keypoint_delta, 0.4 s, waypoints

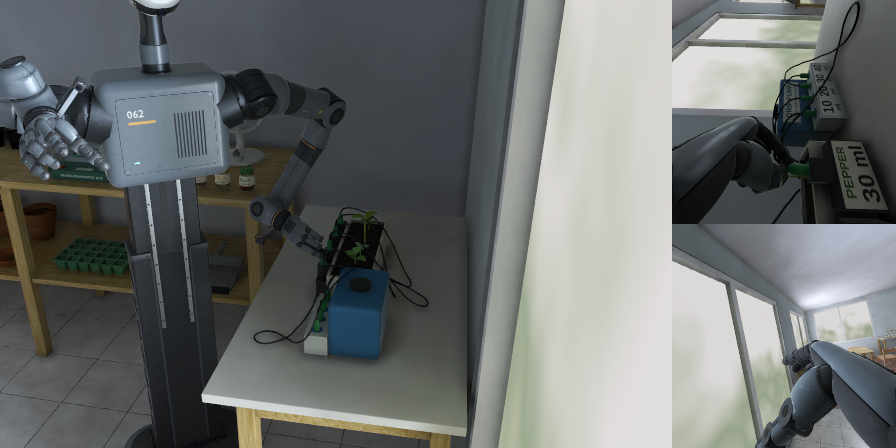R -408 362 992, 76 47 -45, -24 -44 -87, 96, tips 17 -13 122, 29 106 123, 6 107 125, -18 107 121. L -32 871 1639, 82 57 -1, -21 31 93, 0, tips 12 -49 120, 24 -55 124, 6 -45 65, -13 -41 58. Base. Camera 997, 0 43 90, 100 -1 0

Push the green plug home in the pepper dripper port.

R502499500499501500499500500 L504493498498502502498503501t506488495i498519491m500500498r500500500
